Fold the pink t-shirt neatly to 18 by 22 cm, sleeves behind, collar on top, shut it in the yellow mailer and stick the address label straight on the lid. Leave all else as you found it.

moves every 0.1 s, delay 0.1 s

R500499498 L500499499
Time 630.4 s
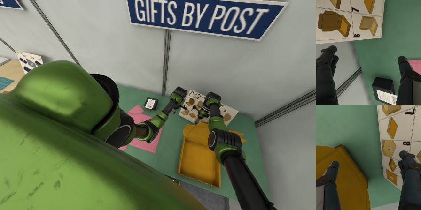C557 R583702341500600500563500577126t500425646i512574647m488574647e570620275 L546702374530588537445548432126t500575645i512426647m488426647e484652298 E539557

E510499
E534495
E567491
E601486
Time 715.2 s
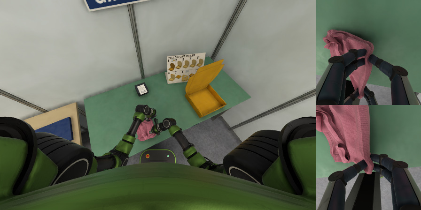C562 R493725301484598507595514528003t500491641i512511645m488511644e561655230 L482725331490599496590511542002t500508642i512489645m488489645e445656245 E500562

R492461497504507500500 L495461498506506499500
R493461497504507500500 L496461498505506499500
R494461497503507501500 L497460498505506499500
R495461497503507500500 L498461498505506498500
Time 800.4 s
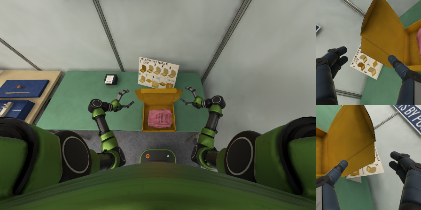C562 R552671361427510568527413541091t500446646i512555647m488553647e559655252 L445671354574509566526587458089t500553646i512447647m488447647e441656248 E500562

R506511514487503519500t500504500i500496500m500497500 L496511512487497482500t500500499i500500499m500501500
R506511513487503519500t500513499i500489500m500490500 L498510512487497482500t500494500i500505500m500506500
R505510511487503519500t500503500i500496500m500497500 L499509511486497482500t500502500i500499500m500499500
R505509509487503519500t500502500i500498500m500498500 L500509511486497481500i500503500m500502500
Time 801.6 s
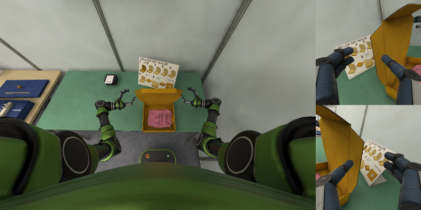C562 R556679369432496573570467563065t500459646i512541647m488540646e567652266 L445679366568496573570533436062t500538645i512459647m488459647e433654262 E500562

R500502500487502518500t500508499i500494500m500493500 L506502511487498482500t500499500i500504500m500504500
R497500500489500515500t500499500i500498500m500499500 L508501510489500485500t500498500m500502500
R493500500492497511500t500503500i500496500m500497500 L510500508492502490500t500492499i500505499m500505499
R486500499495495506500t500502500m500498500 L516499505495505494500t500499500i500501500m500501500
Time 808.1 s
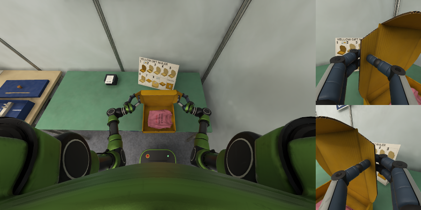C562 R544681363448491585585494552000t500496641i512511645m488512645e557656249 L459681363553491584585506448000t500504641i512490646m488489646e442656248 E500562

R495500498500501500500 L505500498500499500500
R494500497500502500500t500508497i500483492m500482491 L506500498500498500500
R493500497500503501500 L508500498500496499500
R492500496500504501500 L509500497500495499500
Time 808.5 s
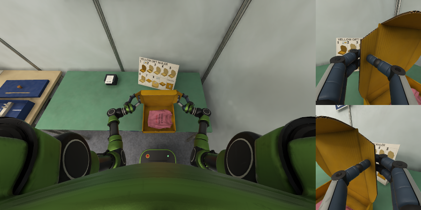C562 R543681362449491585586494551000t500496641i512511645m488511645e557656248 L460681362551491585586506449000t500504641i512490646m488489646e442656247 E500562

R490500496500506501500 L510500497500494499500t500492497i500518491
R489500497500507501500 L511500497500494499500
R488500498500507501500 L511501497500493499500
R489501499500508501500 L511501497500493499500
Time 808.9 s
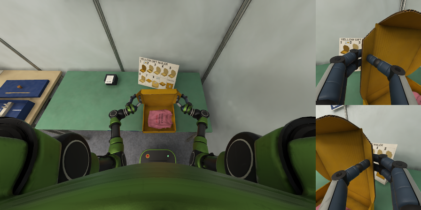C562 R542681362455490589589495545000t500496642i512510645m488510644e555656245 L461681362545490589589505455000t500504642i512490645m488490646e444656243 E500562

R489501501500509501500 L511501499500491499500
R489501501500510501500 L511501500500491499500
R488501503500510501500 L511501501500490499500
R488501503500510501500m500485493 L511501502500489499500
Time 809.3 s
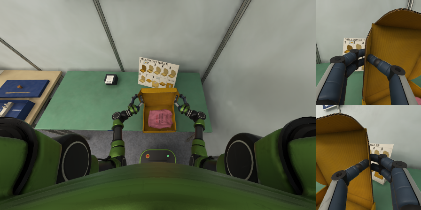C562 R539681363464490593593496536000t500495642i512510645m488509644e553656240 L463681363536489593593504464000t500505642i512490645m488491645e445656239 E500562

R488501504500511501500 L511501504500489498500
R488502504500511501500 L511502505500489498500
R488502505500511502500 L511502506500489498500
R488502506500511502500 L511502507500489499500
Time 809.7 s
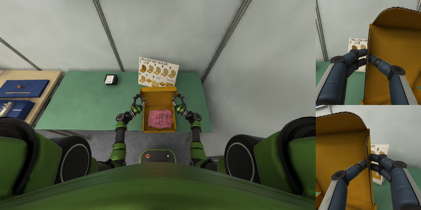C562 R537680364476489596597497524000t500494643i512509645m488509643e553656236 L465681364524489596597503476000t500506643i512491645m488491645e445656235 E500562

R488502507500511502500t500511494m500486495 L510502508500489499500
R488502508500511501500 L510502509499489499500
R489502509500511501500 L510502510499489498500
R489503509499511501500 L510502511499489498500t500489495m500516493
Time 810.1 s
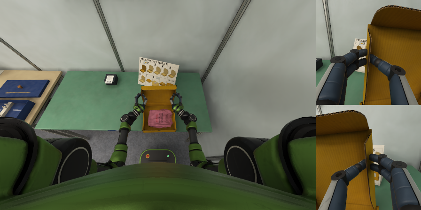C562 R534680367488488599599499512000t500494643i512509645m488509644e553656234 L468680367512488599599502488000t500506643i512491645m488492644e444656234 E500562

R488503510499511501500 L510502511500490498500
R488503510499510501500 L510502511500490499500
R488503510500510501500 L509502511500490499500
R488503509500510501500t500513493i500486493m500487495 L509502511500490499500
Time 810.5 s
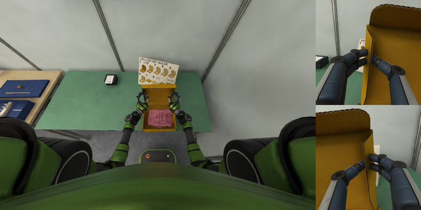C562 R532680370501489599600500499000t500493644i512509645m488509644e554656234 L469680370500488599600500500000t500507644i512492645m488492644e443656234 E500562

R489503508500509502500 L508502510500490499500
R489503507500508501500 L508503509500491499500
R490503506500506501500 L507503507500493499500t500487493i500515492
R491503505500505501500 L506503506500495499500
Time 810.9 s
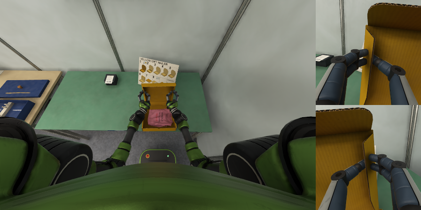C562 R530680373512489599599501488000t500493644i512509645m488510644e555656236 L471680372489488599599499511000t500508644i512492645m488491644e442656237 E500562

R492503503 L505502505500497499500
R493503502t500514492m500484494 L504502504500498499500
R494503501500500500500
hold
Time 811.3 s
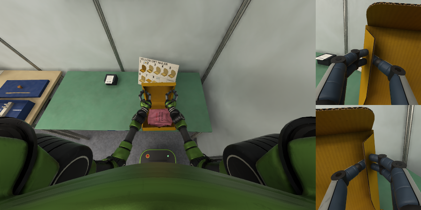C562 R529680374516489598599502484000t500493644i512509645m488511645e555656238 L471680374484489598599498516000t500508644i512493645m488491645e442656238 E500562

hold
L503502500500501500500
hold
R495503499
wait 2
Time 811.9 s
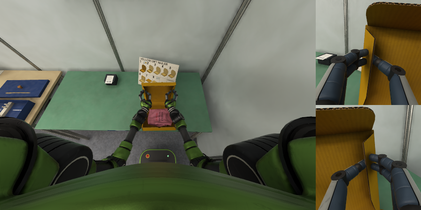C562 R529680374517489598599501483000t500493644i512509645m488511645e555656238 L472680374483489598599498516000t500508644i512493644m488491645e442656239 E500562

R495502499 L502502500
R495502498500497500500 L502501500501502500500
R496501498 L502501500501503500500
R496500498501496500500 L501500499501504500500t500486492i500514493m500516493
R496499497501495500500 L501499499501504500500
R497498497502494500500 L500498498501505500500
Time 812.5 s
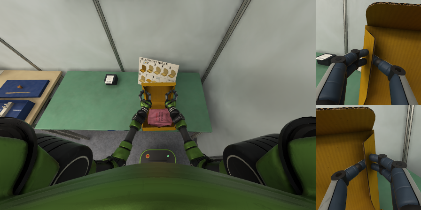C562 R529680374516489598599501484000t500493644i512509645m488511645e555656238 L471680373485489598599499515000t500508644i512493644m488491645e442656238 E500562

R498498497502494500500 L501497498502505500500
R499498497502493500500 L500497497503506501500
R501498497503492500500 L500498497503508501500
R502498497504491499500 L499498496504509501500
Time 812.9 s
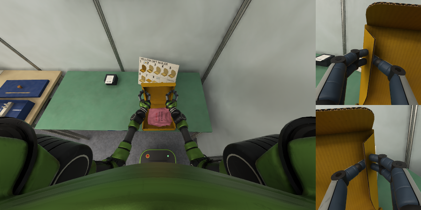C562 R529680373512488599599501488000t500493644i512509644m488511645e555656236 L471680373489488599599499511000t500508644i512492645m488491645e442656237 E500562

R503498496505490499500 L497498496504510501500
R504499496505489498500 L496499495505511502500
R506500496505488498500 L494500496505512502500
R506500496504488498500 L494501497505512502500
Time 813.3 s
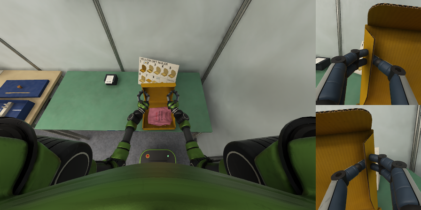C562 R531680372503484599600500497000t500493643i512509644m488510645e555656237 L470679371498484599600500502000t500508644i512493644m488492644e443656237 E500562

R507500496504488498500 L493501497505511502500
R507500496504489498500 L493501497505511502500t500485492m500514494
R507500497505490498500 L493500497505510502500
R507500498505491498500 L493500498504510502500
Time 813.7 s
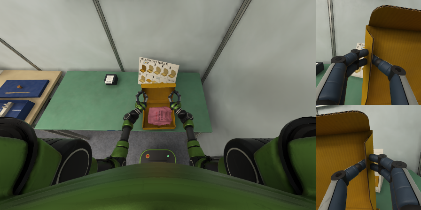C562 R533680371491480598600498509000t500493643i512509644m488509645e554656239 L468680371509480598600502491000t500508644i512493644m488492644e444656239 E500562

R507501499505491498500 L493501499504509502500
R508501500504491498500 L492501500504509502500
R508501500504491498500 L492501500505509502500
R508501501504491498500 L492501501505509502500m500512495
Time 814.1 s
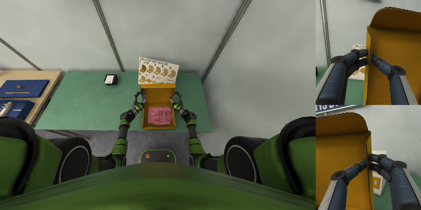C562 R535680370481476595598495518000t500494643i512509644m488508644e554656243 L465680370519476595598505481000t500507644i512493644m488493644e444656242 E500562

R508500501504491498500i500487494m500488494 L493501501504509502500
R507500501504491498500 L493500501503508503500
R507500501503492497500 L493500501502508503500
R507500501502493498500 L493500501502507503500
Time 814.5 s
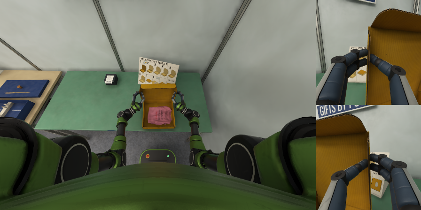C562 R537681371472473592596492527000t500494643i512509645m488508644e555656248 L463681371529473592596508473000t500507643i512492645m488493644e443656248 E500562

R506500501501493498500 L493500501501507502500
R505499501501494498500 L495500501501506501500
L496499501501505501500
R503499500501497499500 L497500500
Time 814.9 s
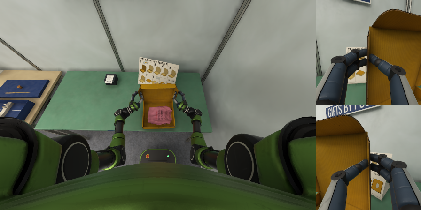C562 R539681371464472589593490535000t500494642i512509645m488508644e557655253 L462681371536473589593511465000t500507643i512492645m488494644e442656252 E500562

R502500500500498499500
hold
hold
R500499499i500485492m500489495 Li500516492m500510496
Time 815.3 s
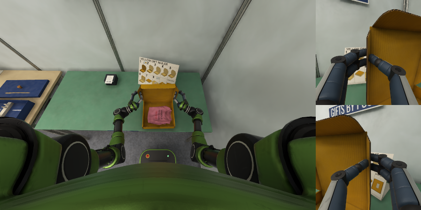C562 R539681371461473588592488537000t500494642i512510645m488508644e557655254 L461681371539472588592511463000t500507643i512492645m488494644e441655254 E500562

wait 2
Rt500510495i500489495m500492497 Lt500489494i500512494m500508497
Rt500503499i500496499m500497499 Lt500496498i500504498m500503499
Rt500499500i500501500m500501500 Lt500501500i500499500m500499500
Rt500498500i500502500m500502500 Lt500502500i500498500m500498500
Rt500497500i500502500m500503500 Lt500503500i500497500m500497500
Rt500498500 L500499499t500503500i500497500m500497500
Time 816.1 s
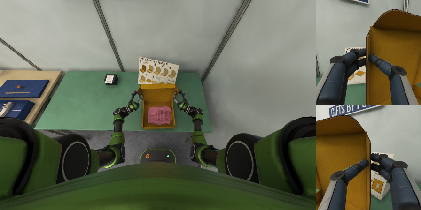C562 R539681372461473588592488537002t500492643i512512645m488510645e557655254 L461681371539472588592511463002t500510644i512489646m488492645e441655254 E500562

Rm500501500
Rt500497501m500501500 Lt500504501i500498501m500496501
Rt500494502i500503501m500503501 Lt500505501i500497501m500495501
R500500498t500494502m500504502 L500500498m500495501
R501501496t500493502i500505501m500506502 L499501497t500505501i500495500m500494501
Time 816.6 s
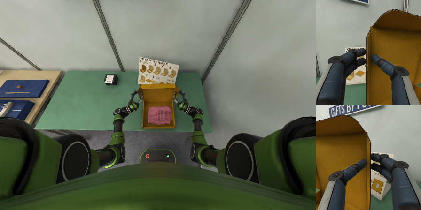C562 R539681372461473588592488537008t500488644i512513646m488512645e557655254 L461681371539472588592511463011t500514644i512486646m488487645e441655254 E500562

R502502493t500495501m500505501 L498502494t500504501i500496500
R503503491t500495500i500504500m500505500 L496503492t500505501i500495501m500495501
R504503489t500495500i500505500m500505500 L495503489t500505500i500495500m500495500
R505504487 L494503487t500504500i500496500m500496500
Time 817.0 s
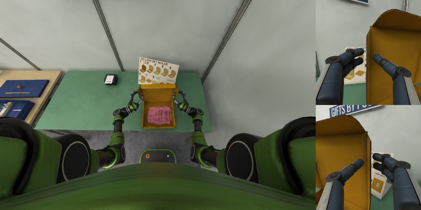C562 R540682370461473588592488537020t500481645i512518647m488518647e557655253 L460682370539472588592511463021t500520645i512481647m488481646e441655253 E500562

R506503486t500494500i500506500m500506500 L494503486t500505500i500495500m500495500
R506503487t500496500 L494503486i500496500
R507501489t500493500i500507500m500507500 L494502488t500506500i500494500m500494500
R508501491501500499500t500496500i500504500m500504500 L493500490501501501500t500504500i500496500m500496500
